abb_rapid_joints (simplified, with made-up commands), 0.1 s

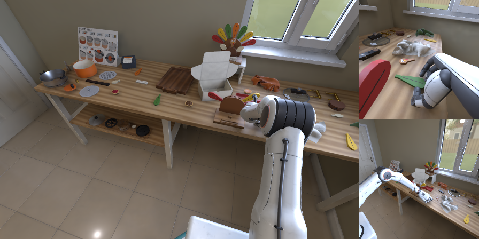R joints 0 54 82 120 -50 -9, 824 -147 823, 49 -6 -87, -3 -100 6, 24, tips 23 35 155, 24 98 157, 9 62 105, -14 57 94, -30 55 85. Torso joints 532. Base. Camera 20 179 1599, 66 19 -72, 28 -96 0
MoveAbsJ [-0.2,53.7,81.8,120.3,-50.2,-9.4], v10, fine, tool0;
g_MoveTo 24.0;
Set_thumb [23.5,34.6,155.4];
Set_index [23.8,98.2,156.8];
Set_middle [9.1,61.7,105.0];
Set_ring [-13.8,57.3,94.1];
Set_little [-30.1,55.1,84.6];
Set_torso [532.0];
Set_base [0.0,0.0,0.0];

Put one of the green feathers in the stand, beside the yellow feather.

MoveAbsJ [-0.3,53.5,82.0,120.4,-50.5,-9.3], v30, fine, tool0;
g_MoveTo 20.9;
Set_thumb [23.4,35.6,155.3];
Set_index [23.8,93.2,156.7];
Set_middle [9.1,61.7,105.1];
Set_ring [-13.9,57.4,94.2];
Set_little [-29.7,55.1,84.5];
Set_base [0.2,-0.1,0.0];
